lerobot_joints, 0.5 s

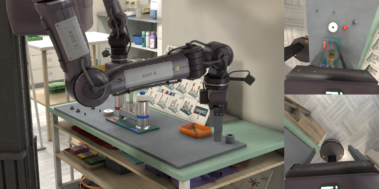R joints 12 -5 -26 87 7 -100 19, 477 -36 178, 0 0 -100, 0 -100 0, 110. L joints 1 105 -74 101 -16 4 42, 159 565 135, 0 0 -100, 77 63 0, 58. Torso joints 931. Base. Camera 335 -1282 608, -5 97 -25, 100 4 -2
{"right_j1.pos": 12.3, "right_j2.pos": -4.7, "right_j3.pos": -26.3, "right_j4.pos": 87.0, "right_j5.pos": 7.4, "right_j6.pos": -100.2, "right_j7.pos": 19.4, "right_grip.pos": 100, "left_j1.pos": 1.0, "left_j2.pos": 105.3, "left_j3.pos": -74.4, "left_j4.pos": 101.3, "left_j5.pos": -15.9, "left_j6.pos": 4.3, "left_j7.pos": 42.3, "left_grip.pos": 53, "t1.pos": 930.8, "forward.pos": 0.0, "left.pos": 0.0, "turn_left.pos": 0.0}

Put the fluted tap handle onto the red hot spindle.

{"right_j1.pos": 12.5, "right_j2.pos": -4.8, "right_j3.pos": -26.5, "right_j4.pos": 86.9, "right_j5.pos": 7.4, "right_j6.pos": -100.2, "right_j7.pos": 19.5, "right_grip.pos": 100, "left_j1.pos": 1.2, "left_j2.pos": 111.5, "left_j3.pos": -78.4, "left_j4.pos": 102.0, "left_j5.pos": -11.9, "left_j6.pos": 9.6, "left_j7.pos": 41.1, "left_grip.pos": 53, "t1.pos": 930.6, "forward.pos": 0.1, "left.pos": -0.1, "turn_left.pos": 0.0}
